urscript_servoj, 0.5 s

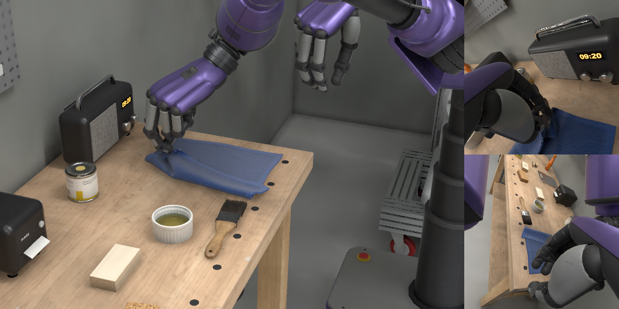R joints 117 -7 -86 116 75 -68 75, 355 290 207, 0 0 -100, 55 84 0, 29, tips 26 54 218, 42 109 219, 11 109 220, -17 71 115, -38 68 104. L joints -41 135 29 126 59 -73 134, 712 491 59, 14 3 -99, -64 -76 -11, 0, tips 29 -83 212, 41 -97 219, 9 -89 215, -18 -75 98, -39 -73 89. Torso joints 416. Camera -31 2022 940, 31 -82 -48, -94 -35 0
servoj([2.0442, -0.1209, -1.5021, 2.0212, 1.3032, -1.1905, 1.3076]) # right
rq_move(211) # right
set_thumb([0.026, 0.054, 0.218]) # right
set_index([0.042, 0.109, 0.219]) # right
set_middle([0.011, 0.109, 0.220]) # right
set_ring([-0.017, 0.071, 0.115]) # right
set_little([-0.038, 0.068, 0.104]) # right
servoj([-0.7137, 2.3649, 0.5104, 2.2012, 1.0252, -1.2696, 2.3323]) # left
rq_move(255) # left
set_thumb([0.029, -0.083, 0.212]) # left
set_index([0.041, -0.097, 0.219]) # left
set_middle([0.009, -0.089, 0.215]) # left
set_ring([-0.018, -0.075, 0.098]) # left
set_little([-0.039, -0.073, 0.089]) # left
set_torso([0.416])

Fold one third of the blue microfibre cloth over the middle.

servoj([2.0425, -0.1195, -1.5024, 2.0209, 1.3036, -1.1888, 1.3061]) # right
rq_move(210) # right
set_index([0.042, 0.110, 0.219]) # right
set_middle([0.011, 0.110, 0.220]) # right
set_little([-0.037, 0.069, 0.104]) # right
servoj([-0.7511, 2.3622, 0.5099, 2.1618, 0.9713, -1.2370, 2.3487]) # left
set_thumb([0.031, -0.110, 0.199]) # left
set_index([0.037, -0.077, 0.211]) # left
set_middle([0.009, -0.077, 0.209]) # left
set_little([-0.038, -0.073, 0.089]) # left
